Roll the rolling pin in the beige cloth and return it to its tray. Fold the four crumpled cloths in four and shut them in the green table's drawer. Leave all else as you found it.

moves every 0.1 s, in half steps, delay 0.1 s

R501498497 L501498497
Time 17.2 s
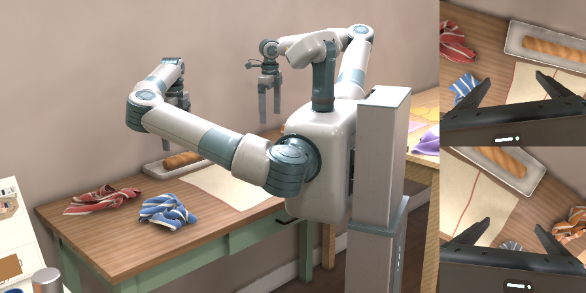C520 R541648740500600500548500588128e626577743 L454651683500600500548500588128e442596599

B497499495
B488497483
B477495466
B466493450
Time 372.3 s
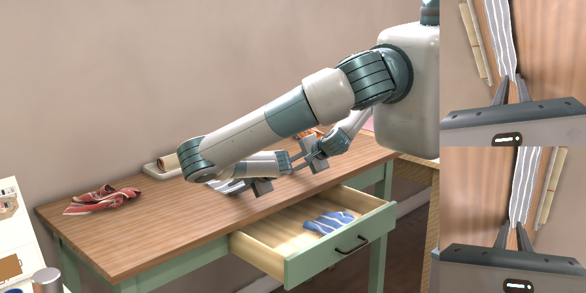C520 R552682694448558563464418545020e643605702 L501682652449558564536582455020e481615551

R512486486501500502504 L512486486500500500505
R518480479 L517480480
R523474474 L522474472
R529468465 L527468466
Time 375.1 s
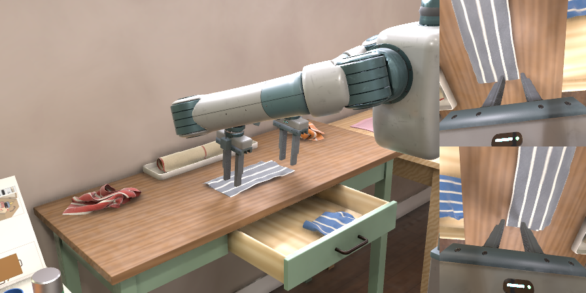C520 R552677694496600506437493577044e634580706 L501677652495600506563508423045e477592568

R503546497497500497500 L501546497497500497500
R503540497 L501540497
R501526497 L501526497
hold
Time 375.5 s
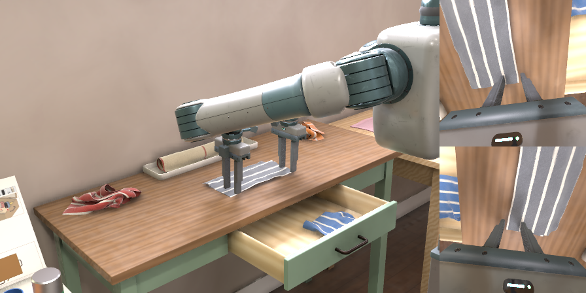C520 R552684694498600503437497577044e632585705 L501684652498600503563503423045e480596571

hold
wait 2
R502498499 L501500497
R502500499 L501502497
R502502499 L502504499
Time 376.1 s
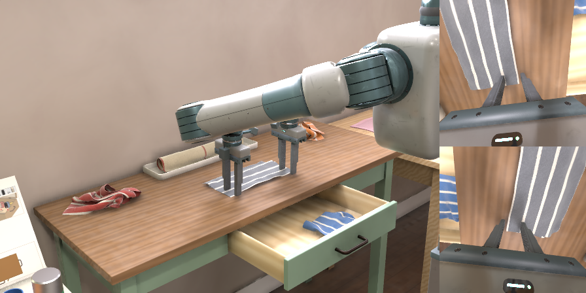C520 R552686694498600503437497577044e632586704 L501686652498600503563504423045e480597571

R502504499 L502504499
L502504499
R501504497
R500502500500500500493 L500502500500500500493
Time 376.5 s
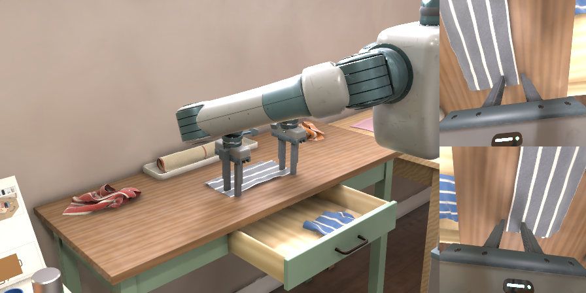C520 R552686694498600503437497577044e632586704 L501686652498600503563504423045e480597571

R498502501 L499500503
R497500503500500500494 L497500503500500500494
R497500503 L497500505
R497500505500500500493 L496500506500500500493
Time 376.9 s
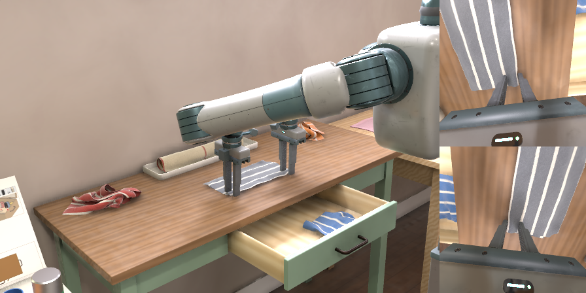C520 R552687694498600503437497577032e631587704 L500687653498600503563504423032e480597571

R496502506 L496500506
R496502506500500500494 L496502506500500500494
R496502506 L496502506
R496502506500500500493 L496502506500500500494
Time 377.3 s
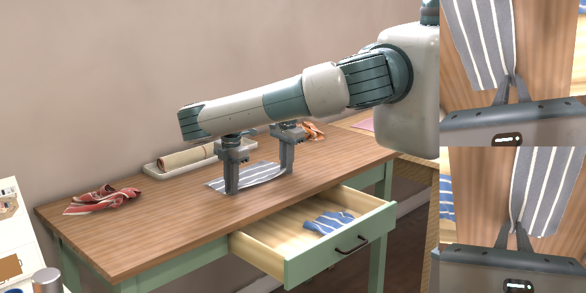C520 R551687695498600503437497577019e630587704 L500687654498600503563504423019e481597572

R496502508 L496502506
R496502508500500500495 L495502504500500500495
R496502506 L496502506
R496502506501500502495 L493502504
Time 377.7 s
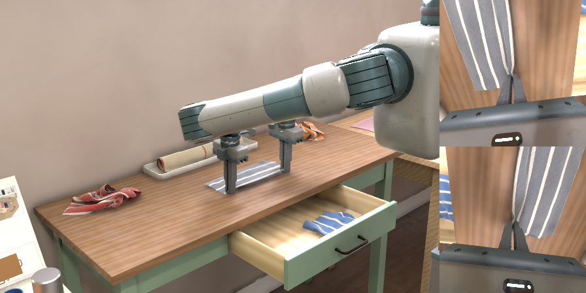C520 R550687696498600503437497577006e630587703 L499687655498600503563504422007e481597573

R496502506 L494502506
R497502505
R499502503500500500500
hold
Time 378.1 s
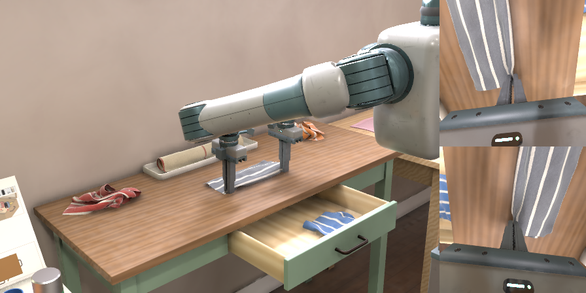C520 R550687697498600503437496577003e630587703 L498687656498600503563504423007e482597574

hold
hold
hold
R498486501 L500486500
R497470503 L497468503
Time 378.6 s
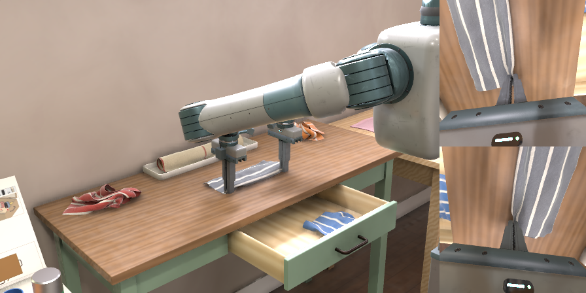C520 R549687697498600503437497577003e629587703 L498687656498600503563504423007e482597574

R492444509497500499500 L494442506499500498495
R491424511 L491424511497500499500
R487412517497500497500 L488412514497500497500
R483410520497500497500 L483412520
